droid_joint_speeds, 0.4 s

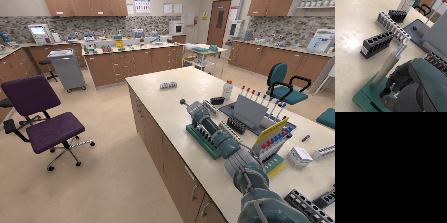R joints 40 44 -20 65 14 -77 76, 631 -527 77, 18 4 -98, 25 -97 0, 14, tips 16 35 124, 22 64 124, 3 63 122, -13 72 122, -28 74 109. Torso joints 897. Base. Head -29 35. Camera 132 -48 655, 71 -39 -58, -48 -88 0

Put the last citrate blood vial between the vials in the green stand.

[-0.23, 0.23, 0.19, 0.88, 0.15, -0.65, 0.12, 0.74, -0.003, -0.017, 0.002, -0.003, 0.002, 0.002, 0.002, 0.007, 0.007, 0.000, -0.010, 0.000, 0.000, -0.009, 0.000, 0.000, 0.000, 0.000, 0.000, 0.00, 0.00]
